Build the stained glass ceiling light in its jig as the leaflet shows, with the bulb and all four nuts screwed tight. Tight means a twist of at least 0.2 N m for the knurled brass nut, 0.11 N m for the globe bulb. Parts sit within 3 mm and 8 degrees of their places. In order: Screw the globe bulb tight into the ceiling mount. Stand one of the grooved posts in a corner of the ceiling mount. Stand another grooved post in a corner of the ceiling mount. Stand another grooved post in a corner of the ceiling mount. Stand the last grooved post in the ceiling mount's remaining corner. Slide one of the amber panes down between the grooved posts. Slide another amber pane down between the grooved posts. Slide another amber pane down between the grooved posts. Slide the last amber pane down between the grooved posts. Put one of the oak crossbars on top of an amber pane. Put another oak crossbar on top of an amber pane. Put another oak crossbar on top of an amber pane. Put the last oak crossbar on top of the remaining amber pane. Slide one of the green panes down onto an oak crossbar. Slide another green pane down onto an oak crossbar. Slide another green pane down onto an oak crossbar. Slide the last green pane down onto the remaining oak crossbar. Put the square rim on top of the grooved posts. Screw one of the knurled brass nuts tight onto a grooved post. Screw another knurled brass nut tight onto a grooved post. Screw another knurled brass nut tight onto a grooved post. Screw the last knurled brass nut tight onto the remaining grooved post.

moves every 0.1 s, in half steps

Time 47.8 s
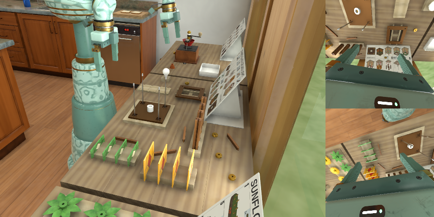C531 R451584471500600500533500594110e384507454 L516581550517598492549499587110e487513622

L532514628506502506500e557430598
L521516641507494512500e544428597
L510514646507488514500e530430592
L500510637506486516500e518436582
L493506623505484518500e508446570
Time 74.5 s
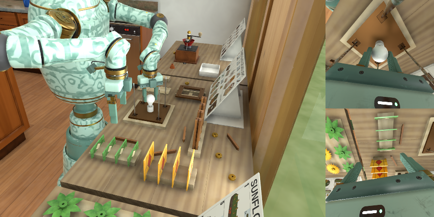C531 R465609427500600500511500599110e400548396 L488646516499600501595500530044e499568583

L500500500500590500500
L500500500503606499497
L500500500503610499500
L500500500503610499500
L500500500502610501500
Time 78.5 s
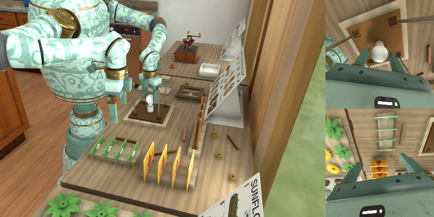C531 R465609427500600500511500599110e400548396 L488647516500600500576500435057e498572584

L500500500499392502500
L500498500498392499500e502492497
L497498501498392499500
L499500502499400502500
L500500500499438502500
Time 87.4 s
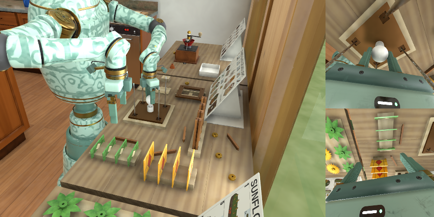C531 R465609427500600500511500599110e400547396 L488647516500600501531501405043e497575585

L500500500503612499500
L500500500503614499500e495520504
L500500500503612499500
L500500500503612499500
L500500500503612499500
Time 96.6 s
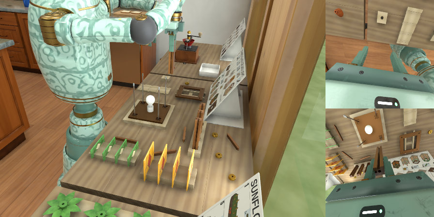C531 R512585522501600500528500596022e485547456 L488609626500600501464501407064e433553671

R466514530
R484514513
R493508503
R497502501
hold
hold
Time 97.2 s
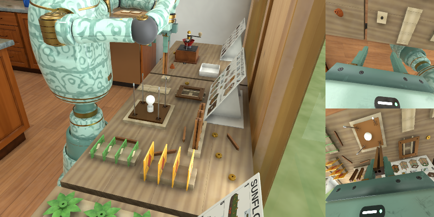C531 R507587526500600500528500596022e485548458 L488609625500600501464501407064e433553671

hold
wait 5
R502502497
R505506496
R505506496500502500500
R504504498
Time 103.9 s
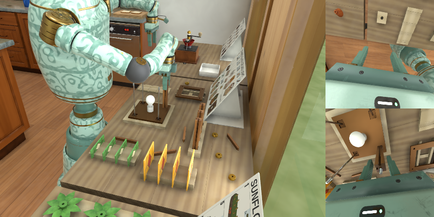C531 R508632525500600500528500596040e479582458 L488609625500600501464501407064e433553671

R501412498e521440497
R510410485e517440489
R522422467e510444478
R544446438e500464464
R561472416e491486456
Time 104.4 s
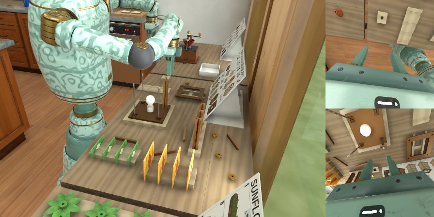C531 R514610517501600500528500596040e483568453 L488609625500600500464501407064e433553671

R569496404e486504457
R571512401e484516463
R568524401e485522473
R567532403e487524484
R565536406
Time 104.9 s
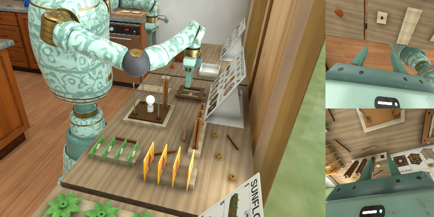C531 R533614491499600500528500596040e479572444 L488609625500600500464501407064e433553671

R562538411
R550534430
R536526450499500497500
R521520473
R507514490
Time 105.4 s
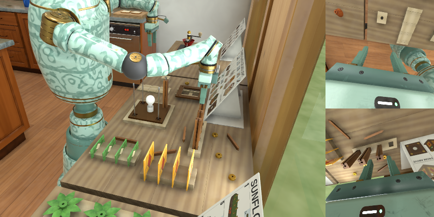C531 R545622473499600500528500596040e479575446 L488609625500600501464501407064e433553671

hold
R500502500
hold
hold
hold
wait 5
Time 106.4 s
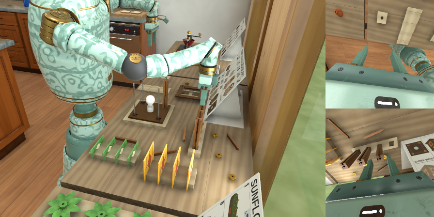C531 R545623473500600500528500596040e478575446 L488609625500600501464501407064e433553671

R500514500
R500530500
R499544502
R499552502
R499548502
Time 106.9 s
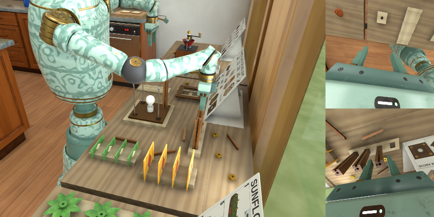C531 R545632474500600500528500596040e478579447 L488609625500600501464501407064e433553671

R497536501
R498518499
hold
R500500500
R500500500500500500460
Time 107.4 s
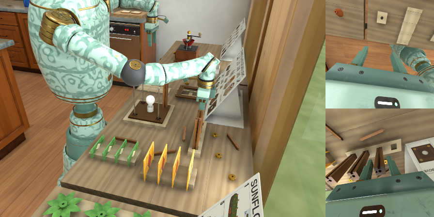C531 R545637474500600500528500596040e477582448 L488609625500600501464501407064e433553671

hold
hold
hold
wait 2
R500482500
R500462500
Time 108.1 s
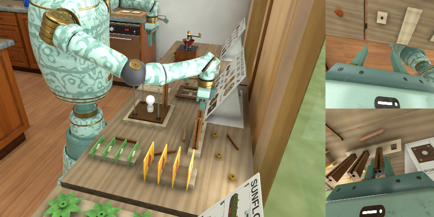C531 R545636474500600500528500596022e477581448 L488609625500600501464501407064e433553671

R497432501500498500500
R495406504500492500500
R485390512502482501500
R474382524502474501500
R460388538499466502500
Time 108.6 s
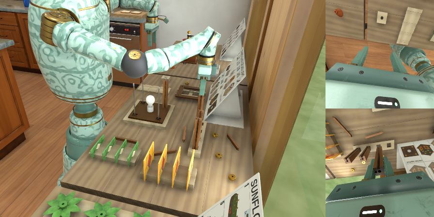C531 R542611476501600501516499599022e479570443 L488609625500600501464501407064e433553671

R446398548499460502500
R434412559501456503500
R424424567501454503500
R418438575501450503500e502444497
R412450581501448503500e504448505
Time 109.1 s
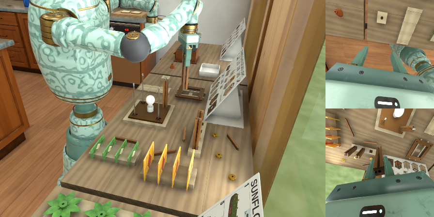C531 R524588493501600500474500597022e479555440 L488609625500600501464501407064e433553671

R408462583501448503500e506452513
R407472585501448503500
R403480587501446503500
R403488587502444501500
R406500586500442500500e519502561
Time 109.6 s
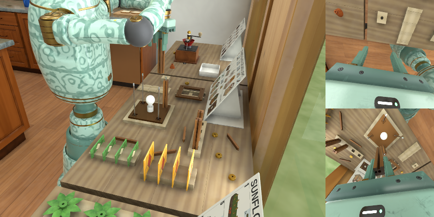C531 R499581516501600500430500572022e483546448 L488609625500600501464501407064e433553671

R407508585499442502500e520512574
R419516574501446503500e515510563
R436524556502450501500e510514553
R461526534502464501500
R483524515502480501500
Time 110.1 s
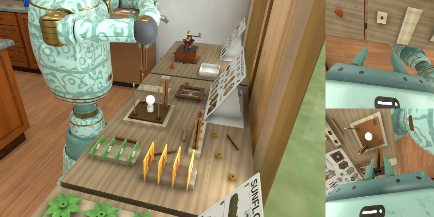C531 R480586533500600500405500532022e486550463 L488609625500600500464501407064e433553671

R493514503
R497504501500498500500
hold
hold
hold
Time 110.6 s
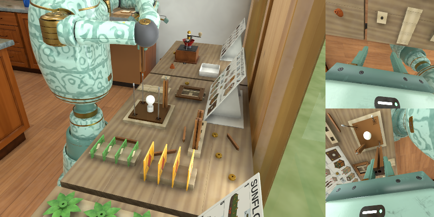C531 R479588534500600500404500529022e487552464 L488609625500600501464501407064e433553671

hold
hold
R501502498500498500500
R501504498
R501508498
R500510500
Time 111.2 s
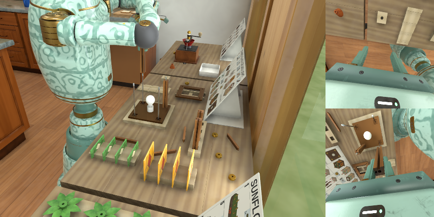C531 R480589534500600500404500528022e487553464 L488609625500600501464501407064e433553671

R500508500
R500506500
R498508499
R498508499
hold
hold
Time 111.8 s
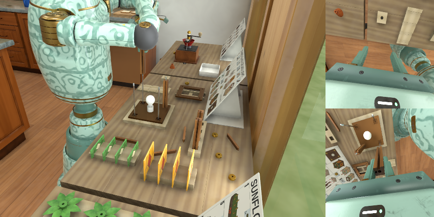C531 R480591534500600500404500528022e487554464 L488609625500600501464501407064e433553671

R498504499
R498500496
R497500498
R496500499
R496500502
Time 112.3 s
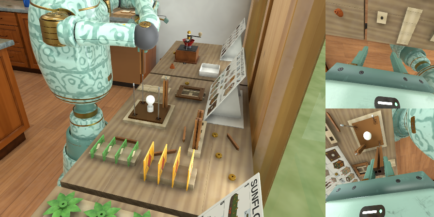C531 R480591533500600500404500528022e487554463 L488609625500600501464501407064e433553671

R499500504
R502500504
R503498502
R503498499
R504498498
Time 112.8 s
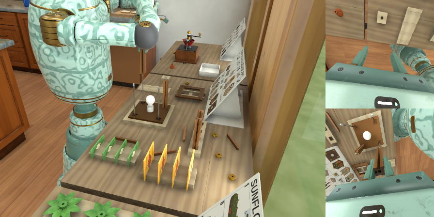C531 R480591534499600500404499528022e487554464 L488609625500600500464501407064e433553671

R502500497
R501500496
R496500495
R495500497
R496500499
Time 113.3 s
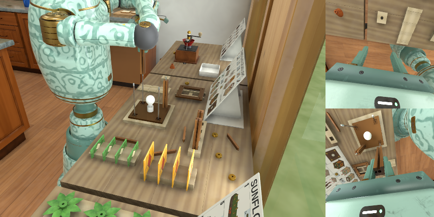C531 R480591533500600500404500528022e486554463 L488609625500600500464501407064e433553671

R496502502
hold
R501504503
hold
R500506500
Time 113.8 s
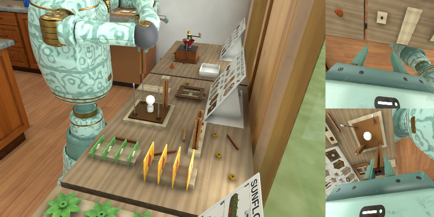C531 R480591533500600499404500528022e487553464 L488609625500600501464501407064e433553671

hold
hold
hold
R501500503
R499494502
R499488502e500498500
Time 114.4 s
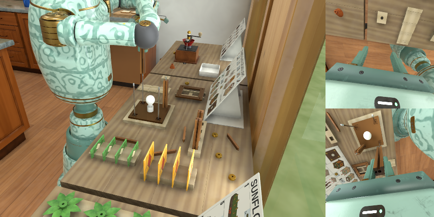C531 R480590534500600500404500528022e487553464 L488609625500600500464501407064e433553671

R498486499e499496504
R498490499
R500496500
hold
hold
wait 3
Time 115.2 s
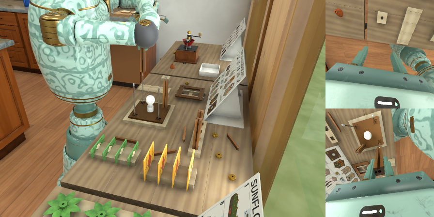C531 R480588534500600500404500528022e487553464 L488609625500600501464501407064e433553671

R498502499
R497504498
R498506499
R500508500
R500508500
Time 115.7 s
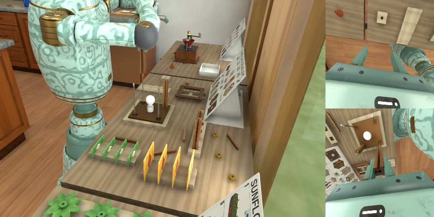C531 R480590534500600500404500528022e486554464 L488609625500600501464501407064e433553671

R498508499
R498508499
R500506500
R500504500
hold
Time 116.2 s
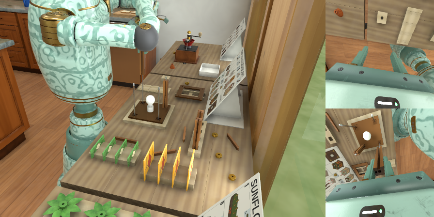C531 R480592534499600500404499528022e486556464 L488609625500600500464501407064e433553671

hold
hold
R498514499
R500534500
R501560498498500499500e494558498
R501580498e488578499
